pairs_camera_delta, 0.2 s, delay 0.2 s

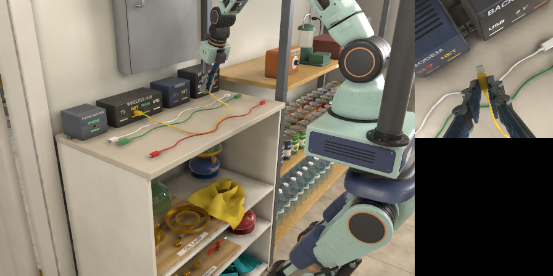R -5 -196 1467, -20 76 62, 81 -23 55, 14. Base. Camera 1315, 0 -92 -39

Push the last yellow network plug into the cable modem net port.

position x=-42 y=+18 z=+9 rotation rx=+0.0 ry=-14.5 rz=-5.8 grip=-14 | base forward=+0 left=+0 turn_left=+0.0
